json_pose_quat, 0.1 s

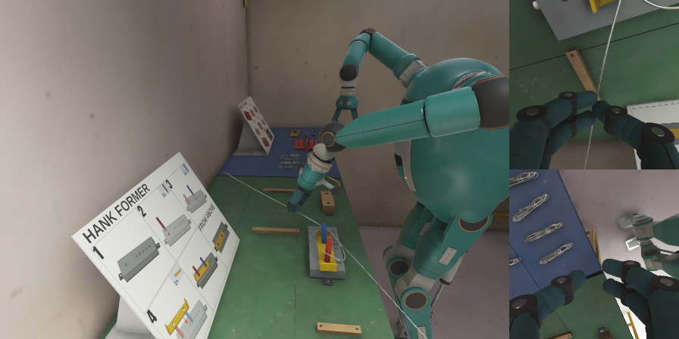R 300 -222 190, 0 0 -100, -94 34 0, 16, tips 0 -17 145, 12 16 147, -12 16 147. L 506 371 105, 42 -20 -89, 36 93 -5, 0, tips 0 7 144, 12 -5 144, -12 -5 144. Base. Camera 488 1163 494, 14 -93 -33, -99 -14 -3
{"right": {"position": [0.300, -0.222, 0.190], "rotation": [0.001, -0.573, 0.819, 0.002], "gripper": 0.016, "thumb": [0.000, -0.017, 0.145], "index": [0.012, 0.016, 0.147], "middle": [-0.012, 0.016, 0.147]}, "left": {"position": [0.506, 0.371, 0.105], "rotation": [0.230, 0.173, 0.956, -0.065], "gripper": 0.000, "thumb": [0.000, 0.007, 0.144], "index": [0.012, -0.005, 0.144], "middle": [-0.012, -0.005, 0.144]}, "base": [0.000, 0.000, 0.000]}

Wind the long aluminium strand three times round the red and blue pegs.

{"right": {"gripper": 0.017, "middle": [-0.012, 0.016, 0.146]}, "left": {"position": [0.507, 0.378, 0.109], "rotation": [0.249, 0.131, 0.958, -0.060], "thumb": [0.000, 0.004, 0.143], "index": [0.012, -0.002, 0.143], "middle": [-0.012, -0.003, 0.143]}}
